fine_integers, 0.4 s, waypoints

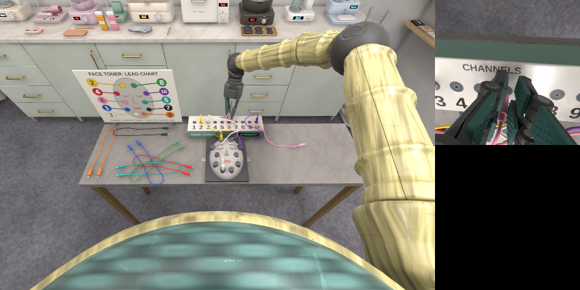R 846 -64 100, -32 9 -94, -26 -97 0, 11. Base. Camera 124 -1 808, 60 0 -80, 0 -100 0
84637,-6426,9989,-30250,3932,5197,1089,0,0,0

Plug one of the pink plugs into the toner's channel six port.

84556,-6456,9621,-30261,3937,5172,190,3,3,1
